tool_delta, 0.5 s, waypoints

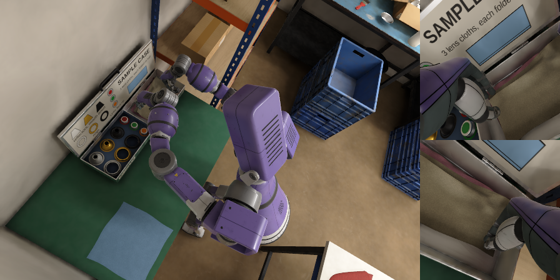R 73 1135 764, 32 94 -15, -81 35 48, 0, tips 12 42 125, 17 50 125, 6 45 63, -10 43 56. L -37 1084 615, 0 100 0, 86 0 -50, 24, tips 15 -27 124, 21 -66 126, 4 -66 125, -13 -66 121. Base. Camera 1175, 23 89 39, 97 -25 0

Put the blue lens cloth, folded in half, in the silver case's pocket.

R499502443459504500501t503504497i500498499m500499506r500499506 L500500500500500500499t500500500i500500499m500500500r500501500
